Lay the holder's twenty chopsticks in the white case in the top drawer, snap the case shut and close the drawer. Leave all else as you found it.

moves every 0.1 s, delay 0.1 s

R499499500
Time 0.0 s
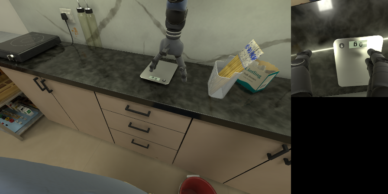C545 R528592389500600500416500554152t500408677i515590678m485590678e602481313

R499497499
R499491499e500494501
R499483499e500485501
R499476500e499480501
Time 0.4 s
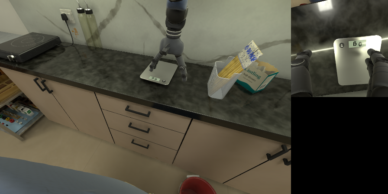C545 R528592389500600500416500554152t500408677i515590678m485590678e602481312

R499474499e499480500
R499477499e500482501
R499479500e500482502
R499479500e499481502
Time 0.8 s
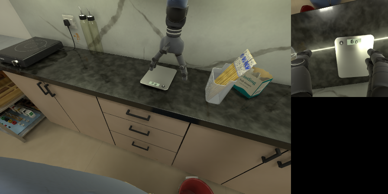C545 R528590389500600500416500554152t500408677i515590678m485590678e602481312

R499479499e499481501
R499480499e500483501
R499482500e500484502
R499483500e500484503
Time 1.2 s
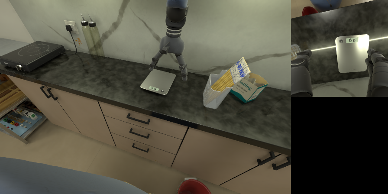C545 R528590389500600500416500554152t500408677i515590678m485590678e602480312

R499488499e501488503
hold
hold
hold
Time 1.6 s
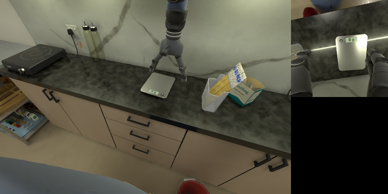C545 R528592389500600500416500554152t500408677i515590678m485590678e602481313

hold
hold
hold
B498503499
B495507497
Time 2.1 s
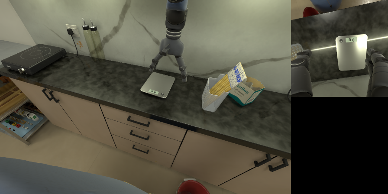C545 R528592389500600500416500554152t500408677i515590678m485590678e602480313

R497498500 B491512495
B488517493
B485521491
B482525490
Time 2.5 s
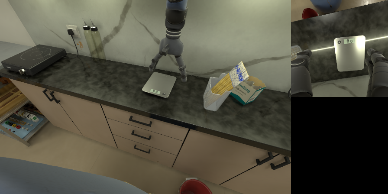C545 R528592389500600500416500554152t500408677i515590678m485590678e601480313

B479529488
B476533486
B473537485
B470541483
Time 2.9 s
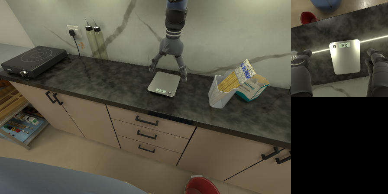C545 R528592389500600500416500554152t500408677i515590678m485590678e602480313

B469544482
B467547481
B464550480
B463552478
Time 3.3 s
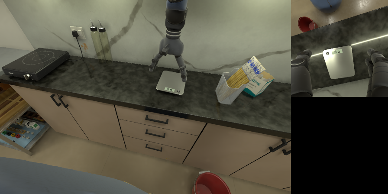C545 R528592389500600500416500554152t500408677i515590678m485590678e602480313

B462554477
B460556477
B459557477
B459558477
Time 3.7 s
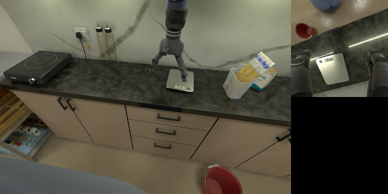C545 R528592389500600500416500554152t500408677i515590678m485590678e602480313

B458559476
B458559475
B458560476
B459559476
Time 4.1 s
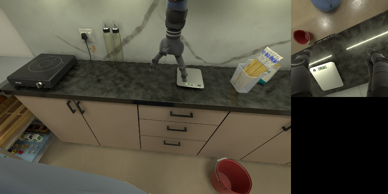C545 R528592389500600500416500554152t500408677i515590678m485590678e602480313

B459558476
B460557477
B461556477
B462553478
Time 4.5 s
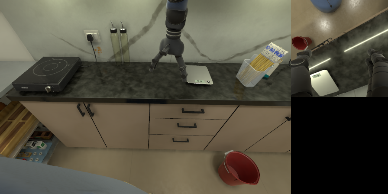C545 R528592389500600500416500554152t500408677i515590678m485590678e602480313

B463551479
B465549480
B467546481
B470542483
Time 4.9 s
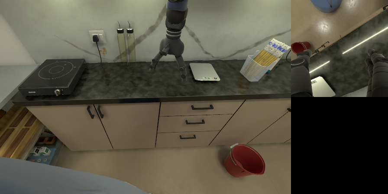C545 R528592389500600500416500554152t500408677i515590678m485590678e602480313

B472539484
B475536485
B477532487
B480528488
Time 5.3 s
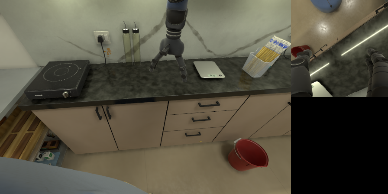C545 R528592389500600500416500554152t500408677i515590678m485590678e603481313

B483523490
R500499499 B486519492
B489515494
B493510496
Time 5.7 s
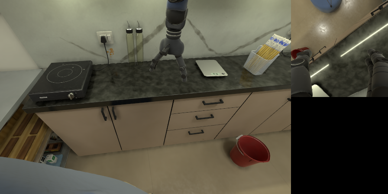C545 R528592389500600500416500554152t500408677i515590678m485590678e603481313

B496505498
hold
hold
hold
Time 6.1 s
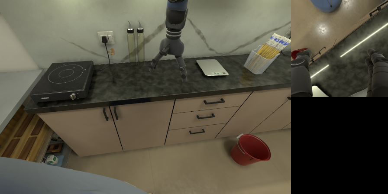C545 R528592389500600500416500554152t500408677i515590678m485590678e603481313

hold
hold
R510503495502496497500t500507500i500493500m500493500
R522508490504491494500t500512500i500488500m500488500
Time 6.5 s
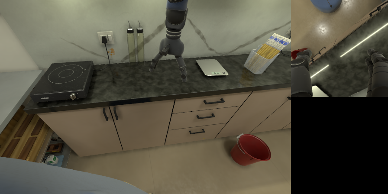C545 R528592389500600500416500554152t500408677i515590678m485590678e602480313

R533512486505487492500t500511500i500489500m500489500
R539515484506484491500t500509499i500490499m500490499e517490484
R542517482506483490500t500507499i500489499m500489499
R543517482506482489500t500506500i500489500m500489500
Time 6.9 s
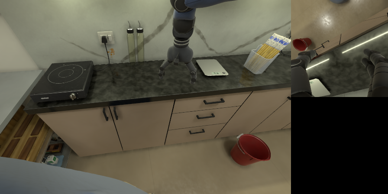C545 R542598384510599508408506537134t500421677i515577678m485577678e609477307

R544518483507482489500t500506500i500488500m500488500
R544518484507482489500t500507500i500487500m500487500e522496482
R543519484506482489500t500508500i500488500m500488500e521498483
R543520485506482489500t500508500i500488500m500488500e524503484
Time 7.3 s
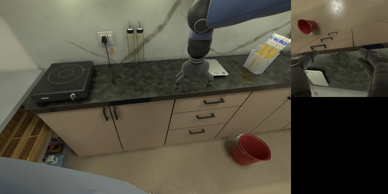C545 R563606377522595523403519512111t500429677i515563678m485563678e618474299

R543521486507481489500t500508500i500488500m500488500e527507483
R543521487507481488500t500509500i500488500m500488500e530510483
R542522489507481488500t500510500i500488500m500488500e533515483
R540522491507481489500t500510500i500488500m500488500e536519481
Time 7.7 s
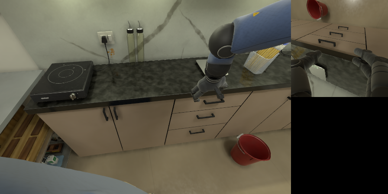C545 R583616372528588539408536486087t500439677i515548678m485548678e630476291

R538522493507480489500t500510500i500488500m500488500e540524478
R535521496507480489500t500511500i500488500m500488500
R531521498507481489500t500512500i500488500m500488500
R528520499507481490500t500512500i500495500m500495500
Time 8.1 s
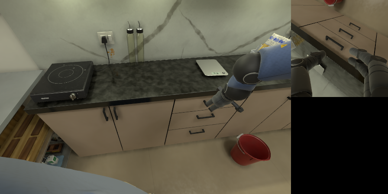C545 R600626370527578556422552464062t500451677i515535678m485535678e646485282

R523518501507482490500t500512500i500495500m500495500e544537464
R520516503507484491500t500512500i500497500m500497500e534529467
R516515505506484491500t500505500i500499500m500499500e533531466
R514514505506484492500t500505499i500494499m500494499e535537462
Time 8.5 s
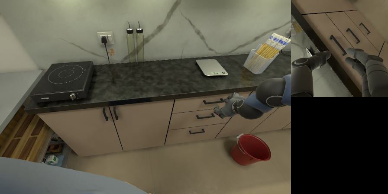C545 R610634371521568570443567452040t500465677i515527678m485527678e662498269

R514514506506483492500t500503500i500499500m500499500
R513513509506482491500t500504499i500497499m500497499
R511513510507482491500t500500501i500501500m500501500
R509514512508481491500t500501500i500499500m500499500e524545470
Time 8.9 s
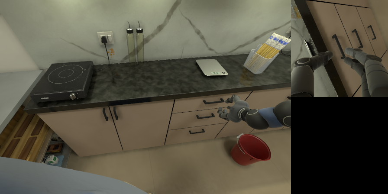C545 R616640374512561579466577446032t500470676i515524678m485524678e674512256

R507513513508479491500t500506498i500496499m500496499e525556464
R507511513508480491500t500501500i500501501m500501501e522557464
R506509512508482491500t500501501e517553468
R503506510506486493500t500499501i500503501m500503501e511542476
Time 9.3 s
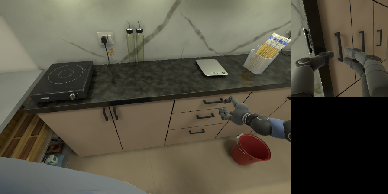C545 R619647379497552585493585448026t500474675i515522677m485522677e683532244

R501504507504491496500e506526486
Re503513493
R498499502501498500500
hold
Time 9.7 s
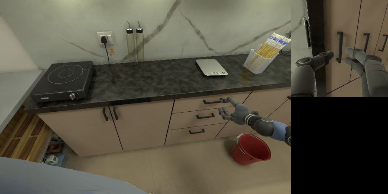C545 R620649383488547587507588453030t500473677i515525678m485525678e686543238

hold
hold
hold
hold
R497497500
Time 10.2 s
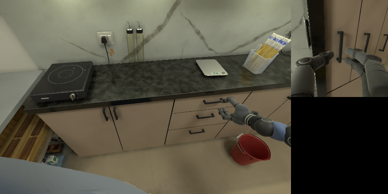C545 R620649383487547587507588453030t500473677i515525678m485525678e686543238

hold
hold
hold
R498503506e501515499
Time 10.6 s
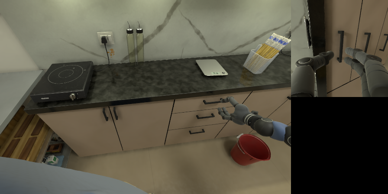C545 R620649383487547587507588453030t500473677i515525678m485525678e686543238

R496508512e502526500
R495513516e499530506
R495514519e497530511
R495514520e495524516
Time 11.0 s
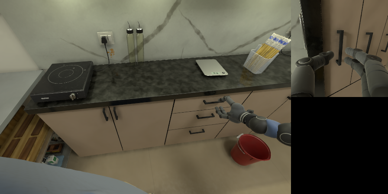C545 R619653389487547587507588453030t500473676i515525678m485525678e686551239

R495512519
R495509516
R496506512
R499502507
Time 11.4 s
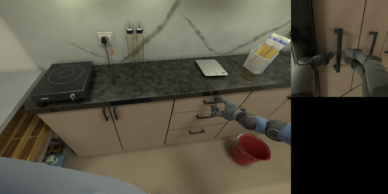C545 R617659397487547587507588453030t500473676i515525678m485525678e684559246

R499501503
R498499501
hold
hold
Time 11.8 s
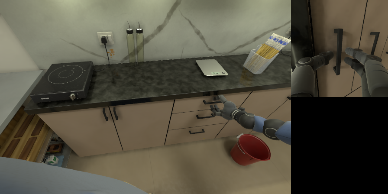C545 R617660398487547587507588453030t500473676i515525678m485525678e683560248

R499499500
Rt500504500i500495500m500495500
Rt500505500
Ri500495500m500495500
Rt500505500i500494500m500494500
Rt500505500i500495500m500494500
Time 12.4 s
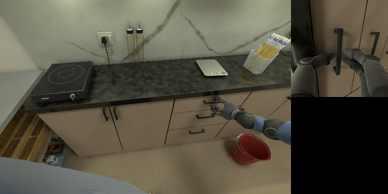C545 R617660398487547587507588453021t500477676i515521678m485521678e683560248

Rt500505500i500494500m500494500
Rt500505500i500494500m500494500
Rt500499500i500494500m500494500
Rt500501500i500499500m500499500
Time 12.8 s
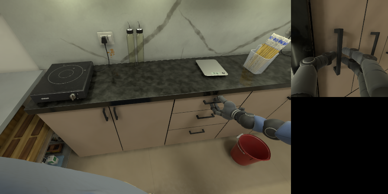C545 R617660398487547587507588454011t500481677i515515678m485515679e683560248

Rt500509496i500494497m500494497
Rt500519492i500489494m500489494
Rt500524489i500484492m500483492
Rt500522490i500484493
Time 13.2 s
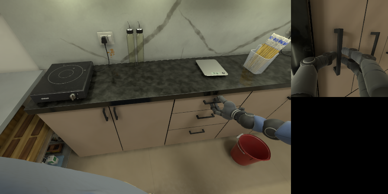C545 R617660398487547587507588454008t500483676i515513678m485513678e683560248

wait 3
R499498498
R499498495
R500498489
R502497480499500500500
R503497469497500500500e509508467
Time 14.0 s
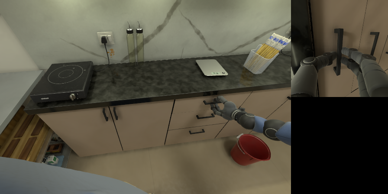C545 R617660397487547587507588454007t500483676i515513678m485513678e684560247

R505496458496500499500
R506496451495500499500
R507496449494500499500
R507497448494500499500
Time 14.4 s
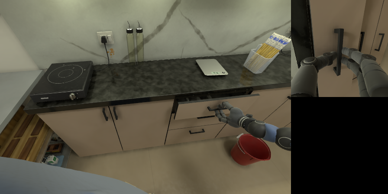C545 R619659381488552585508586449007t500484676i515513678m485513678e688560231

R507497447494500499500
R507497447494500500500e504499446
R507497447495499500500e501503443
R507497447495499499500t500519491i500482492m500482492e500499443
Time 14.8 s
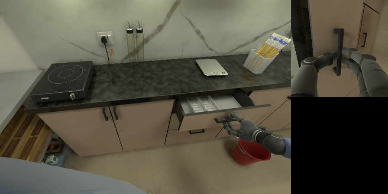C545 R623659358489559580508581442006t500485676i515514678m485514678e691558210

R507497448496500499500e498494446
R506497450496500500500
R505496457497500500500
R504495464498500500500t500511495i500483492m500483492
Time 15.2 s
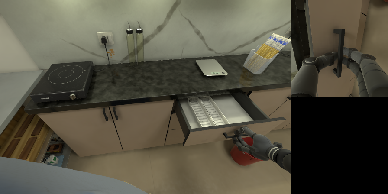C545 R626660336489563577509577437000t500491673i515512678m485512678e690557187

R503494471t500505498m500483492
R502494478499500500500t500505499i500482492m500482492e493504468
R502494482t500508496i500485493m500485493e493504473
R501494484499499499500e494502476
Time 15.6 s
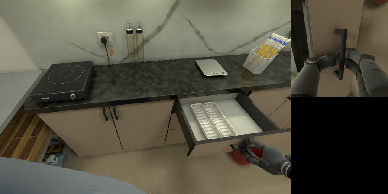C545 R627660323489565575509576436000t500497671i515510677m485510677e687558172

R501494488e495500483
R501494487499500500500t500509495m500485493
Ri500486493
hold
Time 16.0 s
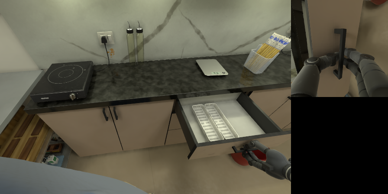C545 R628660320489565575510576436000t500494673i515509677m485509677e686558167

hold
hold
R501493488t500510495i500489495m500489495
R501492485t500504498i500496498m500496498
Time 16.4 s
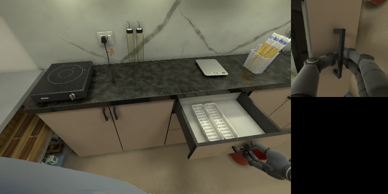C545 R628660320489565575510576435000t500493674i515509678m485509678e686558167

R502488481t500501499i500501500m500501500
R502485478t500502497i500501499m500501499
R502481478t500505496i500499498m500499498
R502481484t500500498i500503499m500503499
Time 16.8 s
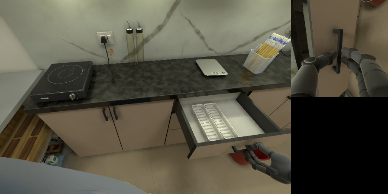C545 R629657315489565575510576435003t500487676i515513679m485513679e684557159

R501485492t500489501i500510500m500511500
R500489496t500489502i500510500
R499493498t500491502
Rt500495501
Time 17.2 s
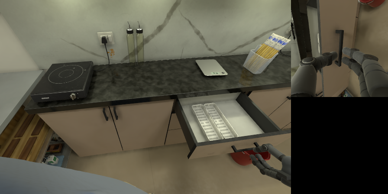C545 R630650310489565575510576435015t500481675i515519678m485519678e681556152

Rt500497501
hold
R500497501t500495501i500505501m500505500
R505487505501503503500t500487500i500513500m500513500
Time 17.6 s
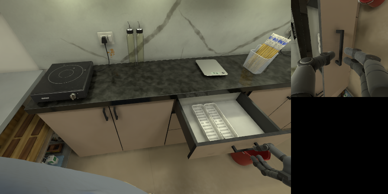C545 R630650310489566575510576435024t500476676i515522678m485522678e681556152

R511475509502506506500t500479500i500521500m500521500
R515465514503509508500t500474500i500526500m500526500
R517459519504511510500t500473500i500528500m500528500
R518457522505511511500t500473500i500528500m500528500
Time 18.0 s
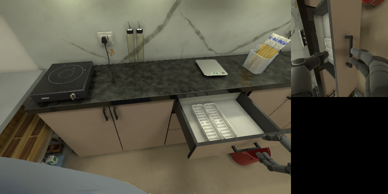C545 R635638315491562578495578438069t500453677i515545678m485545678e680555150

R518456526505512511500t500474500i500526500m500528500
R516456529506513511500t500472500i500523500m500528499e505490511
R513457531506513511500t500477500i500524499m500520500e507489516
R511460533506513511500t500484499i500517499e507490520
